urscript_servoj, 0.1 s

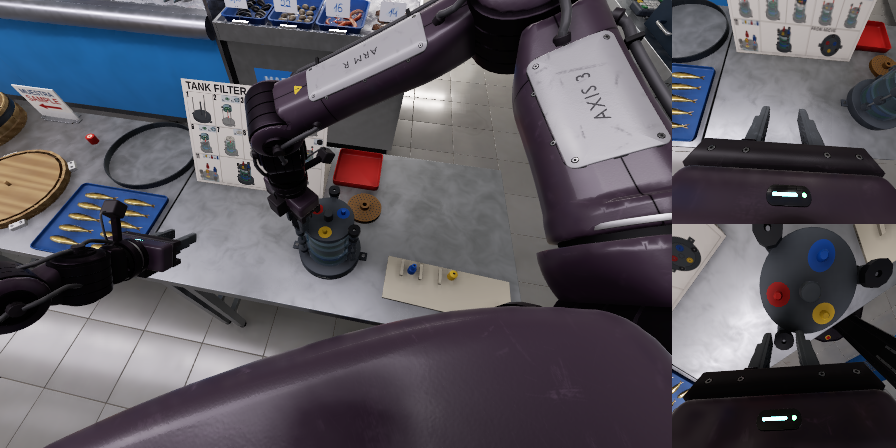R joints 110 12 -123 97 -59 15 56, 462 -34 189, 0 0 -100, -89 -46 0, 33. L joints 93 78 -123 124 -16 -21 -92, 496 217 187, 63 -33 -70, -47 -88 1, 40. Torso joints 877. Base. Head -17 58. Camera 122 -18 713, 50 -15 -85, -29 -96 0
servoj([1.9119, 0.2054, -2.1459, 1.6956, -1.0374, 0.2690, 0.9830]) # right
rq_move(178) # right
servoj([1.6240, 1.3619, -2.1498, 2.1633, -0.2827, -0.3657, -1.5987]) # left
rq_move(162) # left
set_torso([0.877])
set_base([0.000, 0.000, 0.0000])
set_head([-0.2955, 1.0176])

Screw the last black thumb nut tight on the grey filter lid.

servoj([1.9709, 0.1772, -2.2249, 1.7180, -0.9419, 0.3061, 0.5118]) # right
servoj([1.6230, 1.3611, -2.1504, 2.1627, -0.2815, -0.3661, -1.5993]) # left
set_base([0.000, 0.000, 0.0005])
